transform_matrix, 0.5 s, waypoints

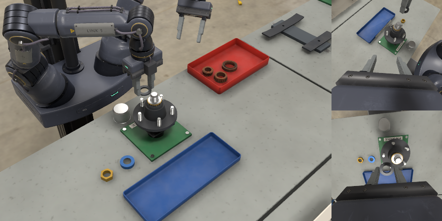R 471 -1 244, 0 -1 -100, -1 100 -1, 41. L 392 252 271, 34 -54 -77, -85 -53 0, 58. Base. Camera 1170 -499 994, -55 45 -70, 64 76 -1
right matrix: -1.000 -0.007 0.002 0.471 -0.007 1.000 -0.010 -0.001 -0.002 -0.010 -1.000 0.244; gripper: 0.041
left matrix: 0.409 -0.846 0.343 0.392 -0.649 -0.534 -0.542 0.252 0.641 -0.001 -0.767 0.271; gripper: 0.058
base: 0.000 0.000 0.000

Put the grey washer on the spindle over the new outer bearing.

right matrix: -1.000 -0.008 0.003 0.465 -0.008 1.000 -0.007 0.043 -0.003 -0.007 -1.000 0.215; gripper: 0.031
left matrix: 0.410 -0.845 0.343 0.392 -0.650 -0.534 -0.541 0.252 0.640 -0.001 -0.768 0.270
